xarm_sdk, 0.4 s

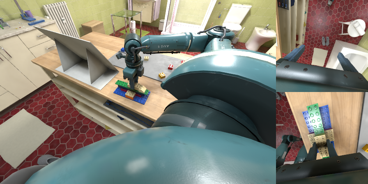R 353 -330 74, 0 0 -100, 29 -96 0, 31. L 611 239 317, 0 0 -100, -25 97 0, 110. Base. Head -48 49. Camera 81 -58 462, 44 -48 -76, -74 -67 0
right.set_servo_cartesian([353.0, -330.3, 74.2, -179.8, 0.1, 16.7])
right.set_gripper_position(236)
left.set_servo_cartesian([610.7, 238.5, 317.3, 180.0, 0.2, -165.2])
left.set_gripper_position(850)
base.move(0.0, 0.0, 0.0)
head.move(-48.0, 49.4)

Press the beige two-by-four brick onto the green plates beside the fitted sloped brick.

right.set_servo_cartesian([351.8, -330.2, 72.5, -179.8, 0.0, 16.8])
right.set_gripper_position(0)
base.move(0.1, 0.0, 0.0)
